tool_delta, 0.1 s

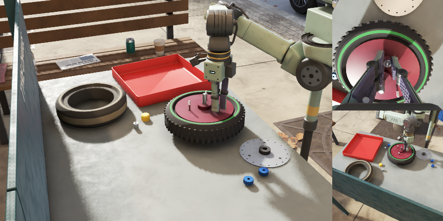R 130 561 1019, 0 100 0, -50 0 -87, 13. Camera 1547, -2 49 87, 100 4 0

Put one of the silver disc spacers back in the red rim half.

R500500505500500500487
